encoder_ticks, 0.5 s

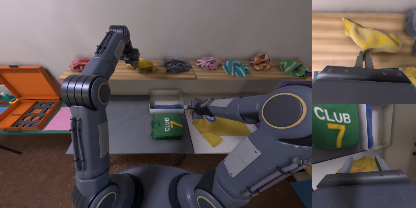R joints -37 19 -46 122 35 10 -135, 489 -228 221, 57 11 -81, 82 1 57, 66. L joints -28 43 -30 42 -1 70 0, 684 147 445, 51 -4 -86, -9 -100 0, 7. Torso joints 519. Base. Head 0 48. Camera 52 0 772, 67 0 -74, 0 -100 0
1631,2266,1521,3431,2443,2167,513,66,1728,2535,1712,2530,2042,2842,2045,7,519,0,0,2048,2049,2594

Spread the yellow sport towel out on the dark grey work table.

1633,2267,1523,3430,2443,2167,513,66,1668,2424,1692,2556,1997,2856,2055,4,519,0,0,2048,2051,2593
